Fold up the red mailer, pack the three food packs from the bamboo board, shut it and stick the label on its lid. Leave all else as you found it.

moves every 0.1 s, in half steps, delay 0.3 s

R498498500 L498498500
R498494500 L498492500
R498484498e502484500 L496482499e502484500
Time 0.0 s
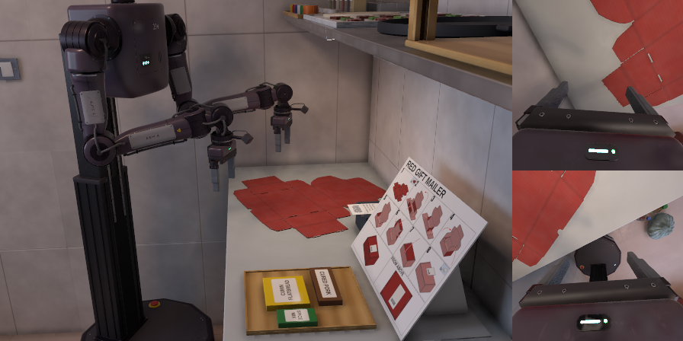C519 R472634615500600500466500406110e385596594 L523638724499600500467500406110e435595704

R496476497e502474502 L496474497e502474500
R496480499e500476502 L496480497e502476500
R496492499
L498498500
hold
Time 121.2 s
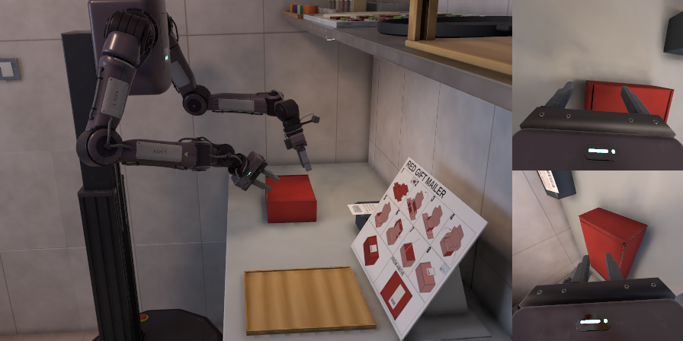C519 R513636616573555540440580499030e402581544 L541642673532593482505480402091e443584705

R566514434498502470500e539510502 L480494553498494492500
R570518441498502470500e546516517 L493498518
R578524460498504472500e558524537
R583528477498504472500e573530550
R582528494499504474500e584528561
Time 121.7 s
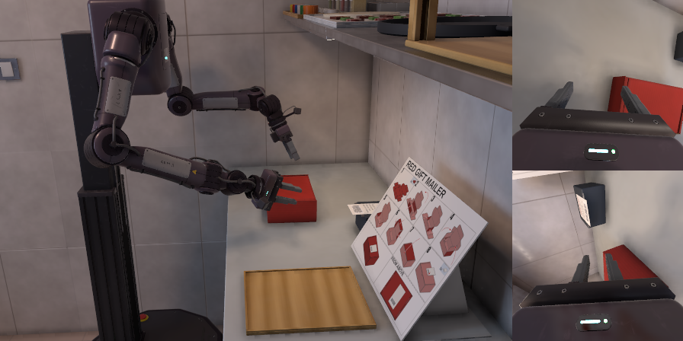C519 R532639595588530537468595499030e410582543 L533640694542589483509477403091e426586716

R580526502498504478500e593518567 L498498500
R569520510498502488500
R557514511499500496500
R532508506
hold
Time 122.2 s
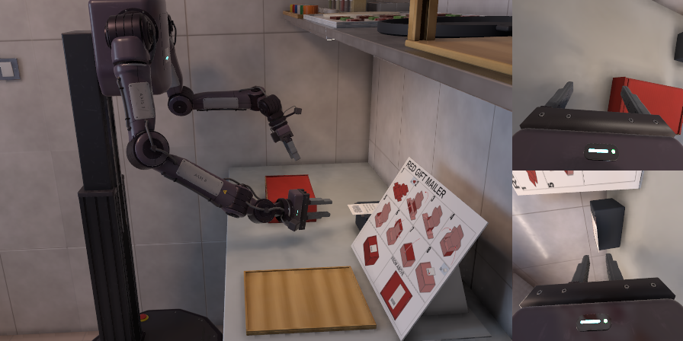C519 R556647593593511535489599498030e433587558 L533640694542589483510477403091e426586716

hold
hold
hold
R500498500
L500500500
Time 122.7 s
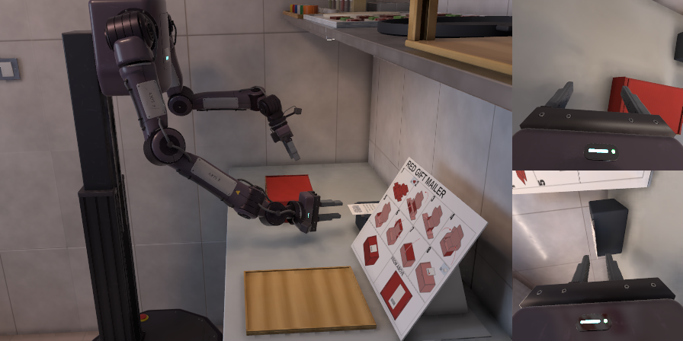C519 R560648594593510535489599498030e438587561 L533640693542589483510477403091e426587716

R500498500 L500500500
R500498498
hold
hold
hold
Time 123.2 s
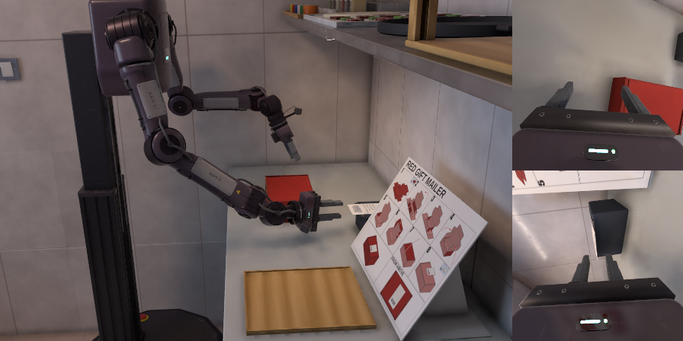C519 R560648594593511535489599498030e438587561 L533640694542589483510477403091e426586716

R516498501500500498494
R535500501499500496500
R544502503501500494493
R539502502
R523498502500500498493
hold
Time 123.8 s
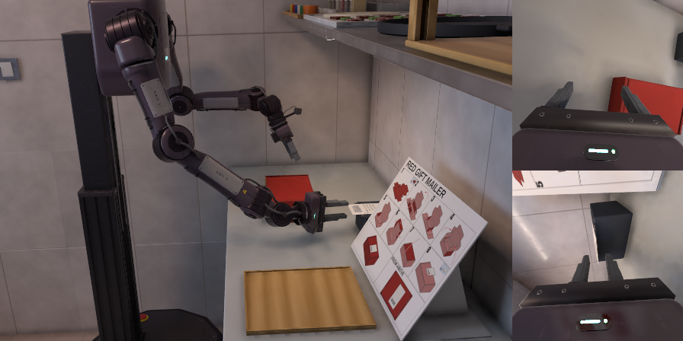C519 R566648594593508535492600498030e443586564 L533640694542589483510477403091e426586716

hold
R493496497500502500493
hold
R498498500500500500496
hold
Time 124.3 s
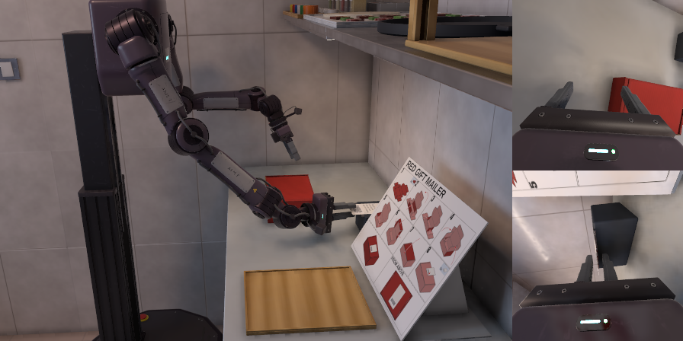C519 R570648594594507535493600498012e452583570 L533640694542589483510477403091e426586716

R496494501500500500497
R487480498501500496500
R475470499501500494500
R467450497
R465442497
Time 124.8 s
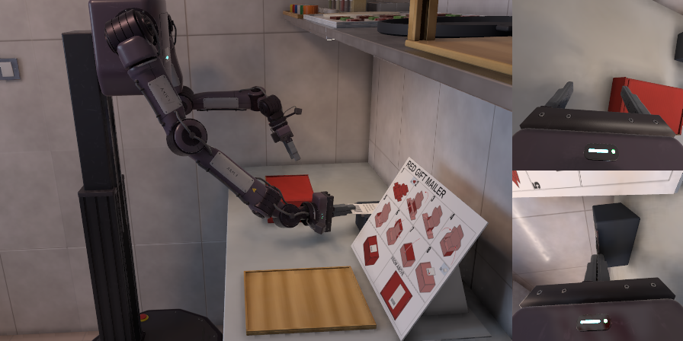C519 R570647594594506534494600499000e452583569 L533640694542589483510477403091e426586716

R475462499
hold
hold
R502498502
R493494504
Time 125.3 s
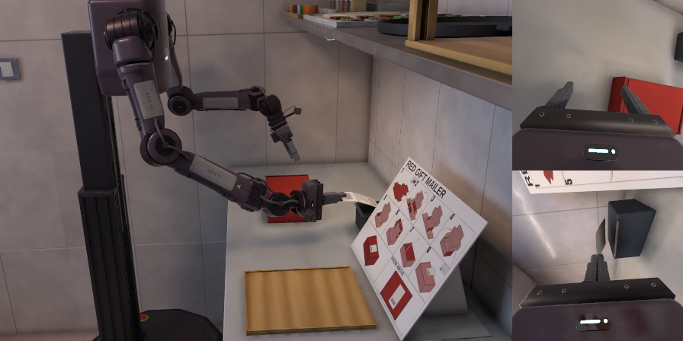C519 R563637594594504534496600499000e436587559 L533640694542589483510477403091e426586716

R458484515498500502500
R426474527499502506500e429504470
R411472534499502506500
R412474540501502506500
R419482545501502504500
